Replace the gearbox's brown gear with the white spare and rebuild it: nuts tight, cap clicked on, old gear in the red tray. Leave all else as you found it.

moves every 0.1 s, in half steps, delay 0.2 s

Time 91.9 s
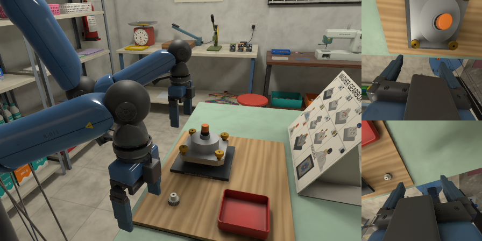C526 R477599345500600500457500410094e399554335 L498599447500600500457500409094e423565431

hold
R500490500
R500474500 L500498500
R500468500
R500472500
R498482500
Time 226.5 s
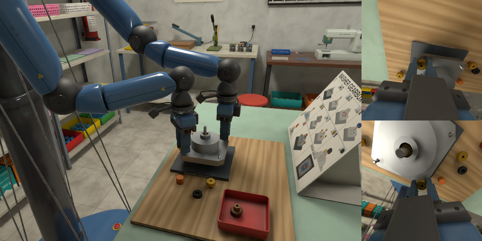C526 R499613422500600500527500404026e421558405 L535613441500600500459500409024e466535476

R500500500500610500500 L500500502500610500500
R500500500500612500500 L500500502500612500500
R500500500500612500500 L500500502500612500500
R500500500500612500500 L502500502500612500500
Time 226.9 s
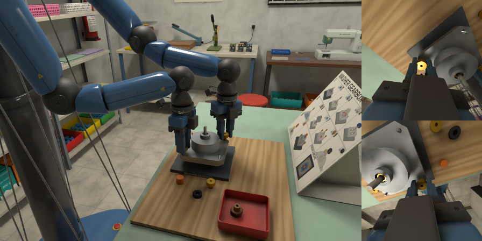C526 R499613422500600500445500417026e421558405 L535613441500600500404500470024e466535476

R500500500500610500500 L502500502500612500500
R500500500500610500500 L502500502500610500500
R500500500500612500500 L502500502500610500500
R500500500500612500500 L502500502500612500500
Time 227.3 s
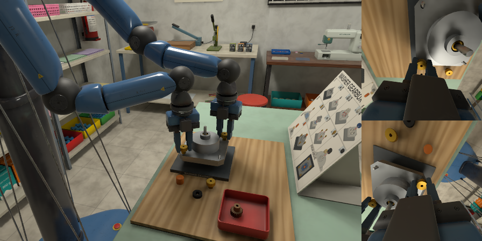C526 R499613422500600500401500487026e421558405 L535613441500600500415500553024e466535476

R500500500500612500500 L502500502500612500500
R500500500500604500510 L502500502500604500510
R500500500500562500506 L502498502500562500508
R500500500500522500500 L504498502500520500500
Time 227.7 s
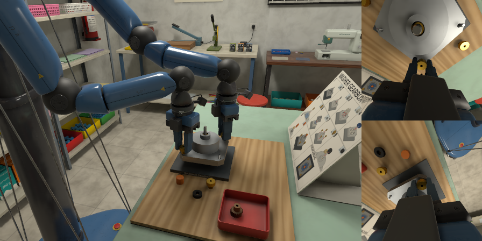C526 R499613422500600500426500567026e421558405 L535613441500600500485500599024e466535476

hold
L502500500500500500500
hold
hold
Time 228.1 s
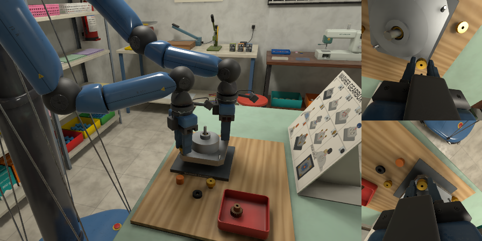C526 R499613422500600500448500585032e421558405 L536613441500600500513500599032e466535476

L498498500
hold
hold
hold
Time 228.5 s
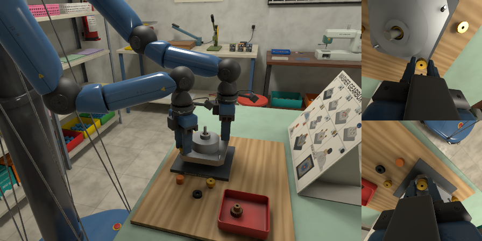C526 R499613422500600500448500585032e421558405 L535613441500600500513500599032e466535476

hold
hold
L498498500
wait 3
R498500500500452500500 L500500500500452500500
R498500500500404500500 L500500500500404500500
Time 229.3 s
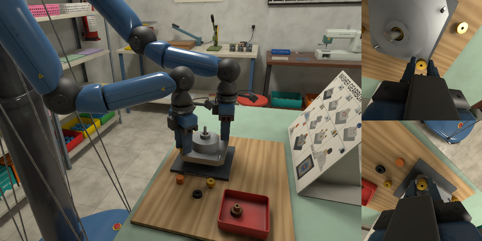C526 R499613422500600500448500585032e421558405 L535613441500600500513500599032e466535476

R500500502500390500500 L500498500500390500500
R500500502500390500500 L500498500500390500500
R500498500500390500500 L500500500500390500500
R500498498500388500500 L500500500500390500500
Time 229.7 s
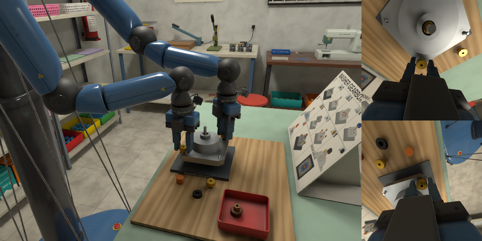C526 R499613422500600500406500533032e421558405 L535613441500600500448500585032e466535476

R500500500500388500500 L500498500500388500500
R498500500500388502500 L500498500500388500500
R498500500500390502500 L498500500500390500500
R500500500500390500500 L498500500500388500500
